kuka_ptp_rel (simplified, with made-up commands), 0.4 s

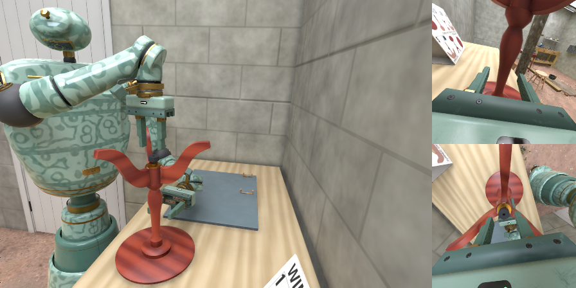R joints 91 -6 -60 66 136 -153 -163, 498 47 342, 0 1 -100, -92 -39 -1, 46. L joints 14 15 -12 86 124 -67 -71, 488 74 123, 37 -93 0, -93 -37 0, 60. Torso joints 365. Base. Camera 993 -247 505, -65 71 -27, 73 69 4

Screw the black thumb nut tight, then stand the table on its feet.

L: PTP_REL {A1 2.28, A2 -2.76, A3 -2.15, A4 -1.70, A5 -3.53, A6 2.41, A7 0.58}
